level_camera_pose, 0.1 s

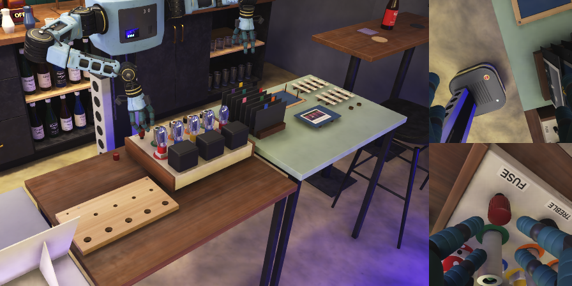R -213 822 1377, 28 96 -7, 26 0 97, 30, tips 19 -23 131, 19 23 131, -19 22 131, -19 -22 131. L 175 646 1858, 0 100 0, 39 0 -92, 112, tips 19 66 131, 19 -66 131, -19 -66 131, -19 66 131. Base. Camera 952, 4 54 84, 100 -7 0
R447705594528596493526500597030t500500500i500500500m500500500r500500500 L544662715500600500539500408112t500500500i500500500m500500500r500500500 B500500500

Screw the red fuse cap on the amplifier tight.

R447706596526596509465500594030i500501500
